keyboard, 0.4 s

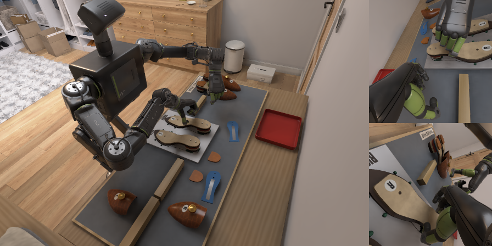R -1 704 767, 40 89 -22, 47 1 88, 32, tips 16 14 108, 16 79 109, 6 43 74, -10 40 66, -21 39 60. L 99 683 885, -12 99 7, -11 -8 99, 27, tips 17 -18 107, 17 -76 107, 6 -44 74, -10 -40 66, -21 -39 60. Base. Camera 775, -3 69 72, 100 5 0

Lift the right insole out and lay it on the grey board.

R> f6 z4 thumb -1 -3 4 index -1 4 5
